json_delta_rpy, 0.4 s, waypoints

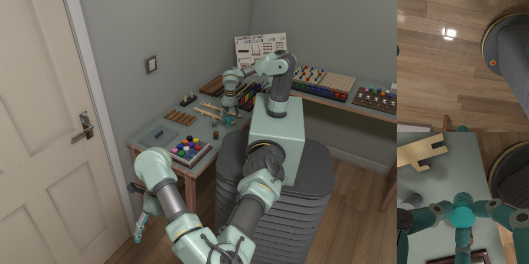R 248 -441 96, 0 0 -100, -38 93 0, 25, tips 0 -21 146, 18 10 146, -17 10 146. L 306 402 266, 0 0 -100, 35 -94 0, 142, tips 0 82 147, 71 -41 147, -71 -41 147. Base. Camera 70 852 966, 21 -77 -60, -97 -25 -2

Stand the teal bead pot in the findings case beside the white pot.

{"right": {"position": {"x": 73.9, "y": 145.3, "z": 8.7}, "rotation": {"roll": 0.1, "pitch": 0.2, "yaw": -2.0}, "grip": 0.07, "thumb": {"thumb_x": 0.0, "thumb_y": 7.8, "thumb_z": -3.0}, "index": {"index_x": -10.8, "index_y": -6.2, "index_z": -4.6}, "middle": {"middle_x": 10.9, "middle_y": -6.3, "middle_z": -4.7}}, "left": {"position": {"x": 1.0, "y": 0.1, "z": -0.4}, "rotation": {"roll": 0.0, "pitch": 0.1, "yaw": 0.0}}, "base": {"forward": -0.1, "left": 0.0, "turn_left": 0.0}}
